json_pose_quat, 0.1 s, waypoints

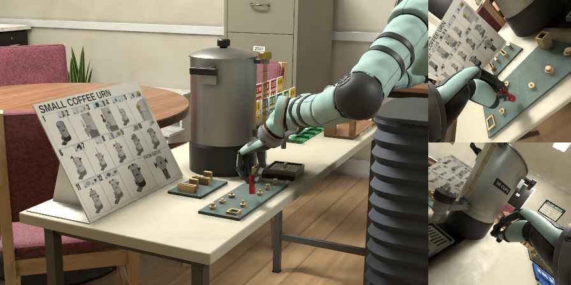R 451 -93 132, 39 38 -84, 86 19 48, 0, tips 13 45 103, 22 40 102, 4 38 101. L 398 315 66, 0 0 -100, -100 -2 0, 1, tips 13 -31 103, 21 -45 105, 5 -45 105. Base. Camera -286 1744 548, 47 -85 -24, -88 -48 0
{"right": {"position": [0.451, -0.093, 0.132], "rotation": [0.043, 0.575, 0.769, 0.277], "gripper": 0.000, "thumb": [0.013, 0.045, 0.103], "index": [0.022, 0.040, 0.102], "middle": [0.004, 0.038, 0.101]}, "left": {"position": [0.398, 0.315, 0.066], "rotation": [0.001, -0.713, 0.702, -0.002], "gripper": 0.001, "thumb": [0.013, -0.031, 0.103], "index": [0.021, -0.045, 0.105], "middle": [0.005, -0.045, 0.105]}, "base": [0.000, 0.000, 0.000]}

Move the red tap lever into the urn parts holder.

{"right": {"position": [0.451, -0.093, 0.131], "rotation": [0.042, 0.576, 0.768, 0.276], "thumb": [0.010, 0.037, 0.105], "index": [0.024, 0.041, 0.102], "middle": [0.005, 0.040, 0.102]}, "left": {"position": [0.399, 0.316, 0.066], "rotation": [0.002, -0.713, 0.701, -0.001], "thumb": [0.018, -0.064, 0.084], "index": [0.015, -0.028, 0.096], "middle": [0.004, -0.029, 0.094]}, "base": [0.000, 0.000, 0.001]}
